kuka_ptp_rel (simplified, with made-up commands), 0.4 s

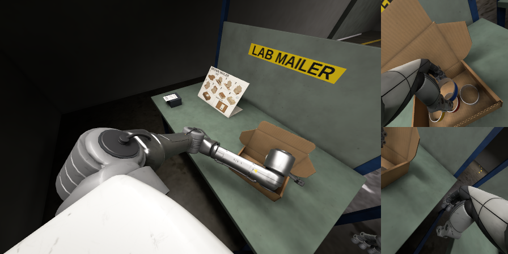R joints 16 77 -53 134 15 -62 82, 488 -350 977, 0 0 -100, 100 -9 0, 50, tips 13 18 134, 25 84 136, 7 84 135, -11 84 131. L joints 47 20 -69 103 14 -91 82, 595 -34 960, 0 0 -100, -100 0 0, 55, tips 13 -16 134, 25 -86 136, 7 -87 135, -11 -80 131. Torso joints 866. Base. Camera 114 53 1566, 51 48 -72, 69 -73 0

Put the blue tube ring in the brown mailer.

R: GRIP(50.2)
L: PTP_REL {A1 -2.43, A2 -0.78, A3 -2.88, A4 -5.38, A5 -3.10, A6 5.85, A7 1.28}
L: GRIP(39.7)
